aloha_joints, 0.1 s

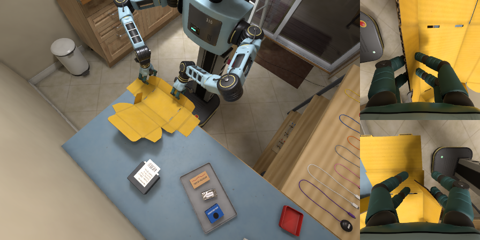R joints 78 51 -100 116 -105 77 68, 395 -169 48, -1 0 -100, -100 0 1, 43, tips 18 -30 131, 19 30 131, -19 31 131, -19 -30 131. L joints 89 22 -122 124 -135 73 116, 370 47 32, 41 0 -91, 91 0 41, 0, tips 19 -4 126, 19 -16 128, -19 -16 128, -19 -3 126. Torso joints 727. Base. Camera 779 397 963, -31 -23 -93, -66 75 3
[1.546, 0.377, -2.125, 2.162, -2.348, 1.282, 2.024, 0.00, 0.019, -0.004, 0.126, 0.019, -0.016, 0.128, -0.019, -0.016, 0.128, -0.019, -0.003, 0.126, 1.357, 0.883, -1.744, 2.025, -1.841, 1.337, 1.185, 0.39, 0.018, -0.030, 0.131, 0.019, 0.030, 0.131, -0.019, 0.031, 0.131, -0.019, -0.030, 0.131, 0.727, 0.000, 0.000, 0.000]

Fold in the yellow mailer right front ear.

[1.546, 0.377, -2.125, 2.163, -2.348, 1.281, 2.022, 0.00, 0.019, -0.019, 0.116, 0.019, 0.016, 0.108, -0.019, 0.015, 0.109, -0.019, -0.029, 0.104, 1.399, 0.716, -1.735, 1.906, -1.786, 1.357, 1.225, 0.39, 0.018, -0.030, 0.131, 0.019, 0.030, 0.131, -0.019, 0.029, 0.131, -0.019, -0.030, 0.131, 0.727, 0.000, 0.000, 0.000]
